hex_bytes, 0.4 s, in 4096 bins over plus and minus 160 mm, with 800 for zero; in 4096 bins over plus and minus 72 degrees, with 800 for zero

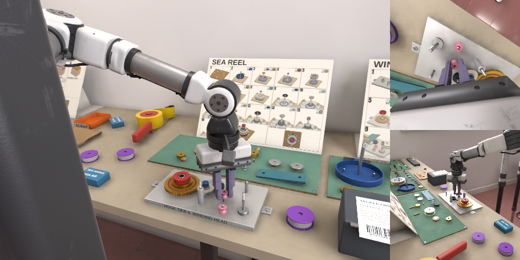R 47 379 537, 0 100 -1, -97 0 -25, 16. Base. Camera 411, -2 38 92, 100 5 0

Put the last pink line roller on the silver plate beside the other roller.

7FF7FF87F800800800FF3800800800
